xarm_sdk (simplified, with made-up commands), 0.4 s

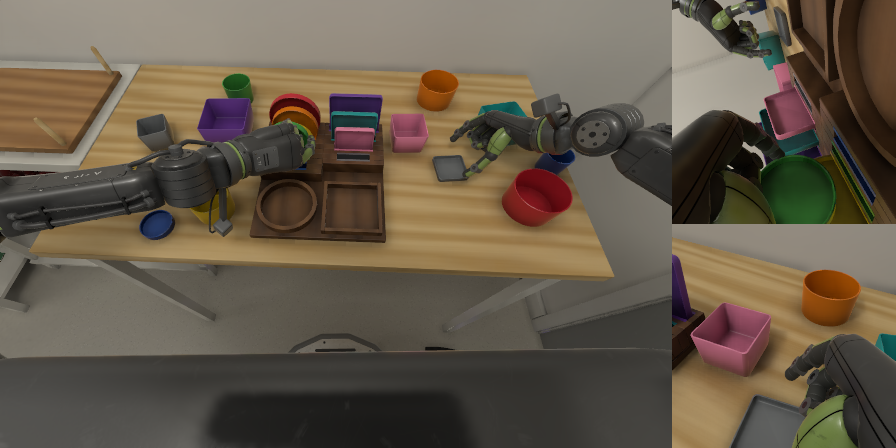R 502 -266 53, -2 54 -84, 100 6 1, 55, tips 15 -1 124, 15 94 125, 6 44 74, -10 41 66, -21 39 60. L 500 83 98, 91 -6 -42, 6 100 -1, 46, tips 16 -5 125, 15 -88 126, 6 -45 62, -10 -43 56, -22 -41 51. Base. Head -1 61. Camera 88 -1 506, 49 -1 -87, -1 -100 0
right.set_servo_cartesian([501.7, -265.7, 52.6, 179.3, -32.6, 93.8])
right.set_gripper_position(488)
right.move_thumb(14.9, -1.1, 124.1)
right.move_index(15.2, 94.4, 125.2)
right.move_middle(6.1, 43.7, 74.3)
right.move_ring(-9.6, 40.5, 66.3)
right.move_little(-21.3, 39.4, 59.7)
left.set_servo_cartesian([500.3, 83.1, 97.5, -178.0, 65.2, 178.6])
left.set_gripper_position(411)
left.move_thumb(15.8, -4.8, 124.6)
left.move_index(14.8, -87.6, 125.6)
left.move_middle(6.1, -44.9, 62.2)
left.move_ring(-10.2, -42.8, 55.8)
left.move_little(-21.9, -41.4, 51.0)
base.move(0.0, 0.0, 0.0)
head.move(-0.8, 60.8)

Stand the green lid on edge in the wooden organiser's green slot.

right.set_servo_cartesian([501.6, -265.8, 52.6, 179.2, -32.7, 93.8])
right.move_middle(6.1, 43.7, 74.5)
right.move_little(-21.5, 39.4, 59.4)
left.set_servo_cartesian([502.5, 82.6, 93.7, -177.8, 65.4, 178.7])
left.set_gripper_position(277)
left.move_thumb(14.8, -16.8, 124.6)
left.move_index(16.2, -75.4, 125.6)
left.move_ring(-10.6, -42.3, 56.0)
left.move_little(-21.2, -40.6, 51.8)
base.move(0.1, 0.1, 0.0)
head.move(-0.6, 60.8)
